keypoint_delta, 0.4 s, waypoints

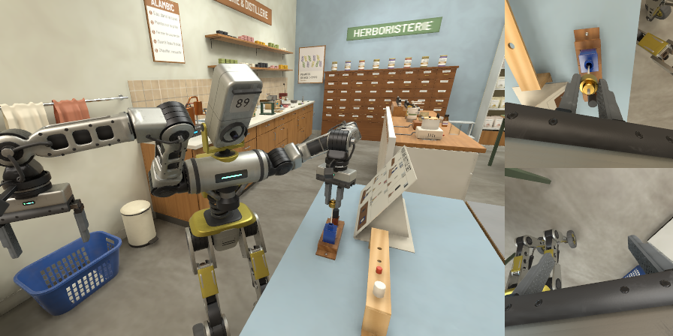R -433 310 415, 0 100 0, -92 0 -38, 110. L 253 386 692, 0 100 0, -70 0 72, 25. Base. Camera 563, -1 35 94, 100 3 0

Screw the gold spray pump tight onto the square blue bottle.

L501547501505500494494500505 B500500500
